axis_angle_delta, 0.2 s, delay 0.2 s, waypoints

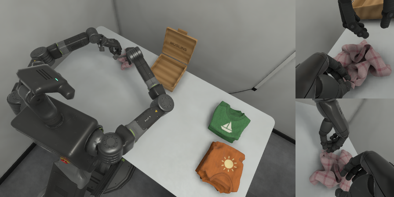R 598 15 98, -4 9 -99, 80 60 3, 26, tips 16 27 124, 21 68 125, 4 68 125, -13 69 121, -28 71 110. L 631 138 53, -7 -6 -100, -76 64 1, 0, tips 17 -46 122, 22 -60 126, 4 -54 124, -12 -53 121, -28 -54 109. Base. Camera 26 -410 1072, 36 19 -91, 44 -90 -1

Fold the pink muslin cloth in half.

right position: -0.9 4.0 -2.5; rotation: -0.80 -0.02 0.60 0.3; gripper: 2.8; thumb: -0.1 -0.2 0.0; index: 0.0 0.0 0.1; middle: 0.1 0.0 0.0; ring: 0.0 0.1 0.0; little: 0.0 0.0 0.0
left position: 0.0 0.0 0.0; rotation: -0.03 0.00 1.00 0.7; thumb: 0.0 -0.8 -0.3; index: -0.1 0.9 -0.3; middle: 0.0 0.2 -0.1; ring: 0.0 -0.2 0.0; little: 0.0 0.0 0.0
base: 0.0 0.1 0.0
